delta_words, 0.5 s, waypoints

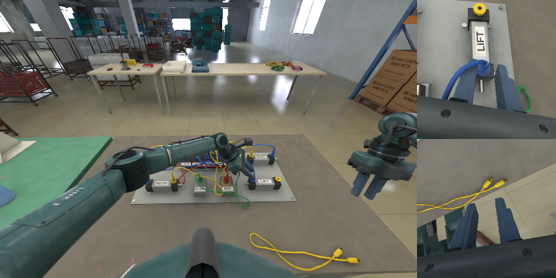R 460 387 221, -10 94 -33, 96 0 -28, 24. L 180 484 367, 69 70 -15, -21 -1 -98, 24. Base. Head -2 39. Camera 586, 0 63 78, 100 0 0

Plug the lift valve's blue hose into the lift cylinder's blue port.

R right 0 L left 43 up 43 away 10 tipaway 0 open 10 B500500500 E500500
